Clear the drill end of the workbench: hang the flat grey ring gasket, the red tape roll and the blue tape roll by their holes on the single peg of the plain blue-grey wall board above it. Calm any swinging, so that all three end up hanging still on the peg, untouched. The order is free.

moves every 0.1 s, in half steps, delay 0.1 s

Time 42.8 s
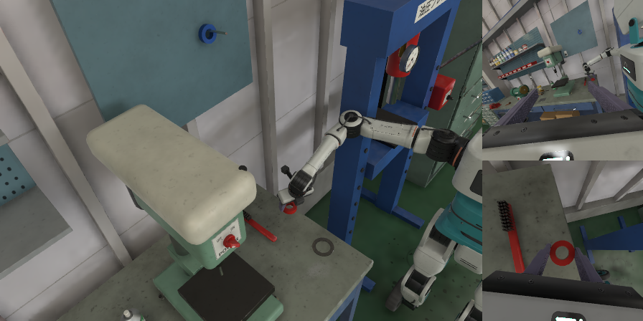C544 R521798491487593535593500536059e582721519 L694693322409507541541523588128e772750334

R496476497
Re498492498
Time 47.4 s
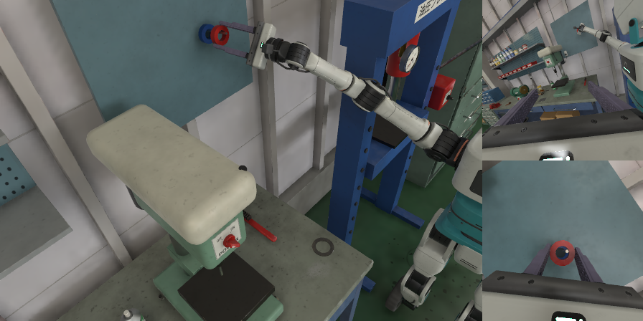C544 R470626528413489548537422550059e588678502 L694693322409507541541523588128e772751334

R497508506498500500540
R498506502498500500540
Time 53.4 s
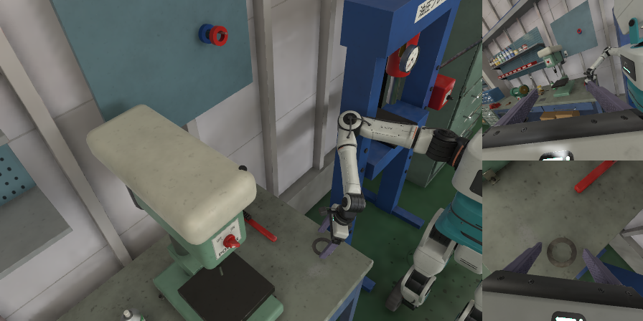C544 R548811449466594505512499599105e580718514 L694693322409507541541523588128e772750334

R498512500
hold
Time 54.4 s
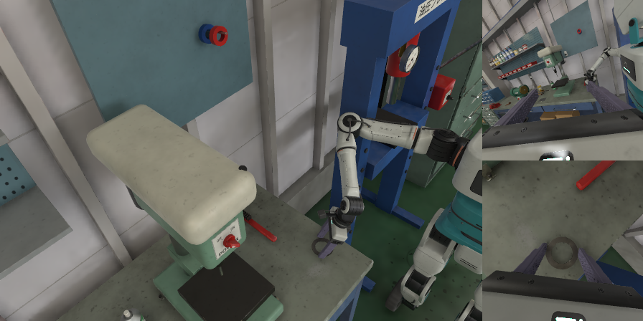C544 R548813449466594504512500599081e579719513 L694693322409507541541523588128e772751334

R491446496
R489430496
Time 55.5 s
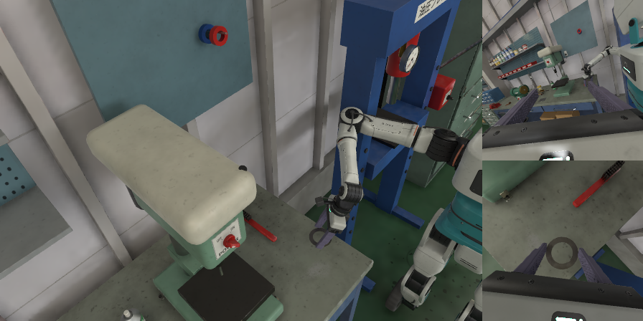C544 R544795448466594504512500599081e581716517 L694693322409507541541523588128e772750334

R475448515507500505500
R463426523511498508500
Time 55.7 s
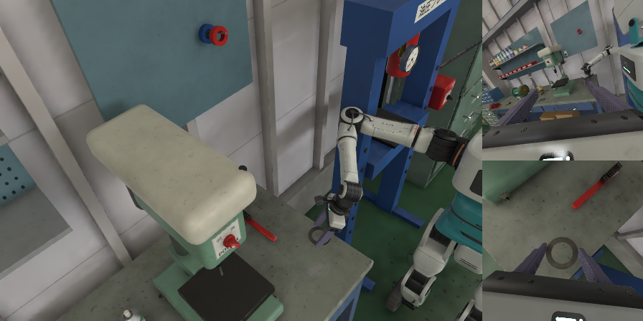C544 R543792449465594505511499599081e582715517 L694693322409507541541523588128e772750334

R458412529512498511500e505478505
R455406530514498511500
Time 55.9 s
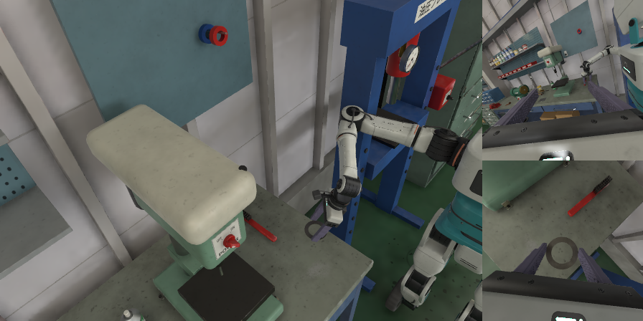C544 R539784451462592508511496599081e582714518 L694693322409507541541523588128e772750334

R455404530514498511500
R455404530514498513500
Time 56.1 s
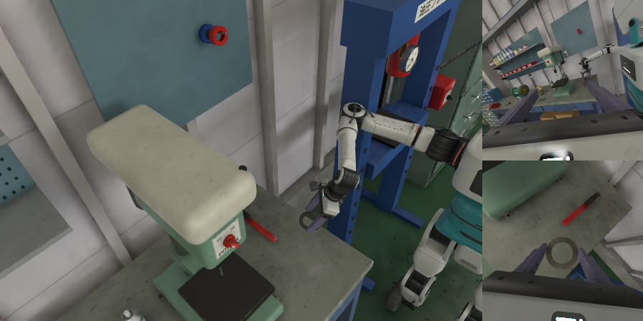C544 R534774454459590512510491599081e583711518 L694693322409507541541523588128e772751334

R455404532516498513500
R457402532516498513500
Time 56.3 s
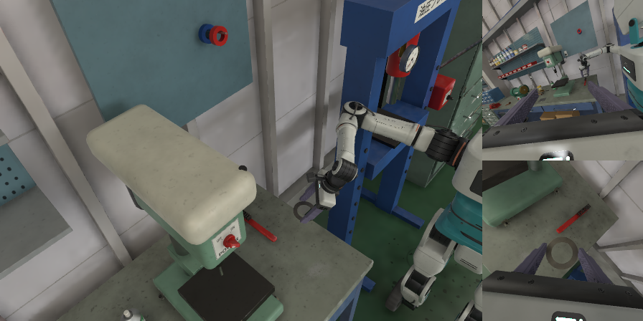C544 R529763458455588516510487599081e583710518 L694693322409507541541523588128e772751334

R457402530516498513500
R457402532516498513500e500468488
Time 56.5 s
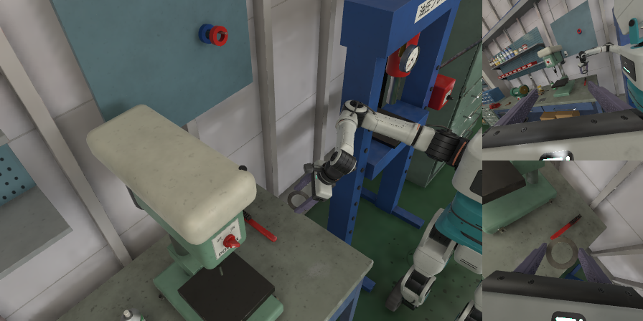C544 R524753461451584521510482598081e583707517 L694693322409507541541523588128e772751334

R459402533516496513500
R461402533518496514500
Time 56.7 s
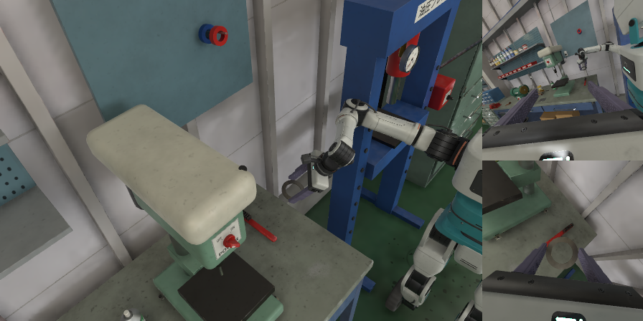C544 R520742465447581525510476597081e583704516 L694693322409507541541523588128e772750334

R461402533517498516500
R461400533517498516500
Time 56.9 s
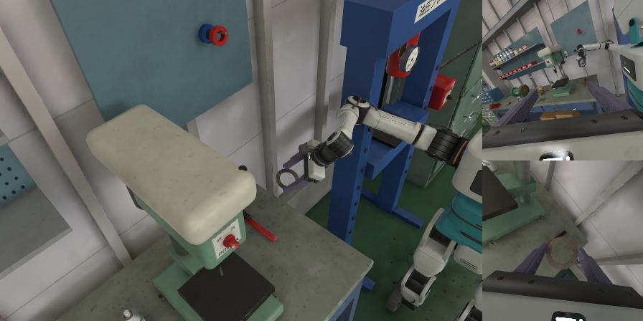C544 R515731469442576529509471595081e583701515 L694693322409507541541523588128e772750334

R465400536519496516500
R465398536519496518500
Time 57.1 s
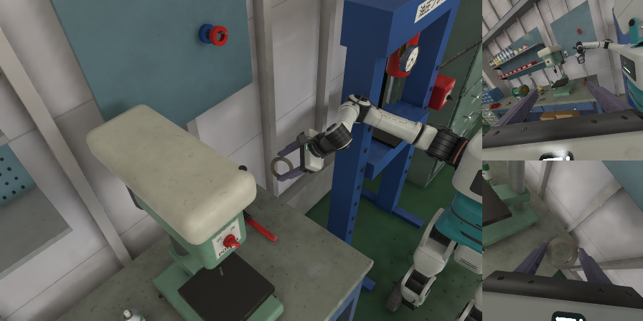C544 R511720472438571533510465593081e583698513 L694693322409507541541523588128e772751334

R467398536519496518500e507470493
R468398537521496516500e509468494
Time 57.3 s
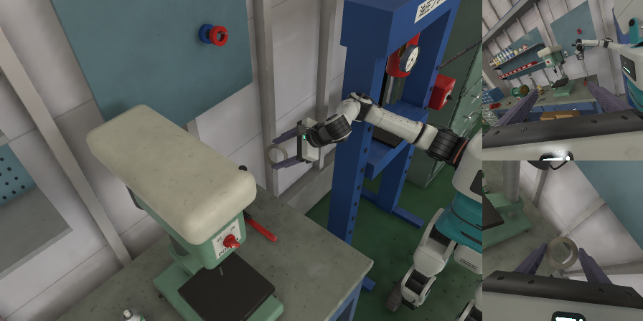C544 R507709476433565537511459591081e583696512 L694693322409507541541523588128e772751334

R470396537521496518500e509472494
R470396537521496518500e509476496
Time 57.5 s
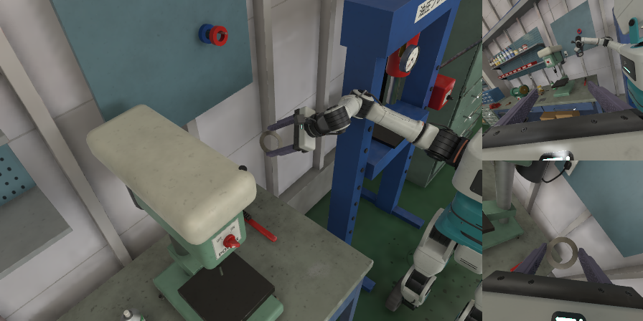C544 R504697480429557541512453587081e584692511 L694693322409507541541523588128e772750334

R474396538523496521500e510478500
R476396538524496521500
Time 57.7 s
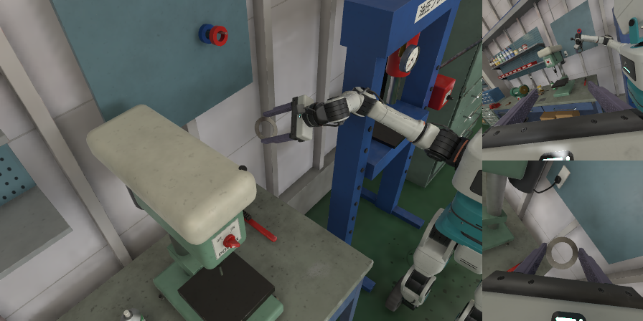C544 R500686485425549544514447584081e585689511 L694693322409507541541523588128e772750334

R478396539524494521500
R480394539524494521500
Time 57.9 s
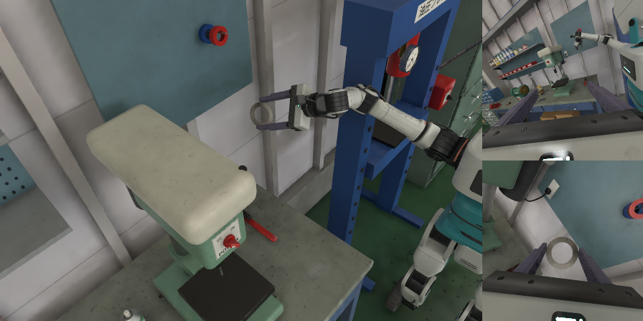C544 R498674489421539547517441579081e587687511 L694693322409507541541523588128e772751334

R482394541524496521500
R482394539526496521500
